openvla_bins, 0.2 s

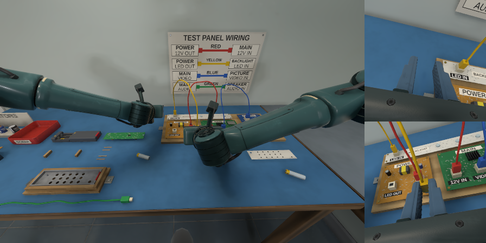R 57 26 481, -3 -13 99, 100 -2 2, 12. L -129 -49 593, -1 -12 99, 100 -2 1, 26. Base. Head 0 34. Camera 1183, 0 -83 -56

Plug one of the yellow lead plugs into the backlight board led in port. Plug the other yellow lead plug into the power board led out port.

92 133 129 128 128 128 0 92 125 123 128 128 128 60 128 128 128 128 128
